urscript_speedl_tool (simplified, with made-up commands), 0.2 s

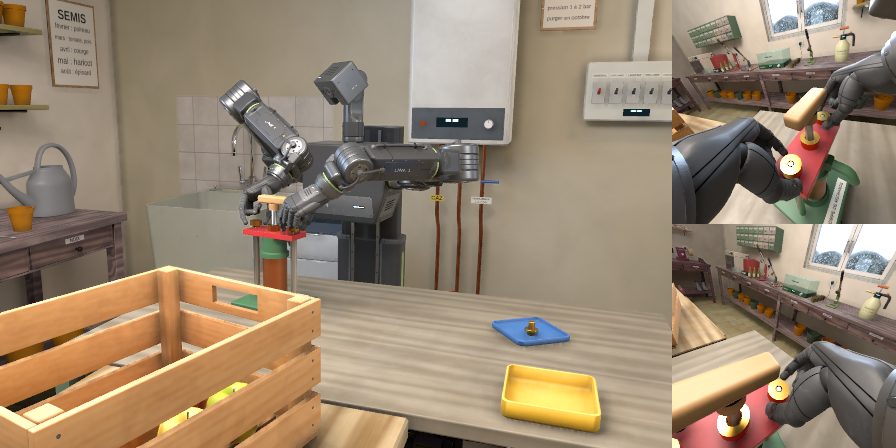R -186 261 1345, 2 87 -50, -100 -1 -7, 20, tips 12 17 104, 13 62 105, 6 37 63, -8 34 55, -18 33 50. L -92 262 1284, -21 87 45, 91 1 41, 20, tips 12 -16 104, 13 -62 105, 5 -36 62, -8 -34 55, -18 -33 50. Base. Camera 1302, 0 20 98, 100 -1 0

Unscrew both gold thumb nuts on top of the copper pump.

right: speedl(in_tool([0.001, -0.003, 0.000, -0.47, -0.02, 0.79]), a=5)
right: rq_move(190)
right: set_thumb([0.000, 0.000, 0.000])
right: set_index([0.000, 0.000, 0.000])
right: set_middle([0.000, 0.000, 0.000])
right: set_ring([0.000, 0.000, 0.000])
right: set_little([0.000, 0.000, 0.000])
left: speedl(in_tool([0.001, -0.001, 0.000, -0.47, 0.05, 0.79]), a=5)
left: rq_move(190)
left: set_thumb([0.000, 0.000, 0.000])
left: set_index([0.000, 0.000, 0.000])
left: set_middle([0.000, 0.000, 0.000])
left: set_ring([0.000, 0.000, 0.000])
left: set_little([0.000, 0.000, 0.000])
set_base([0.000, 0.000, 0.00])
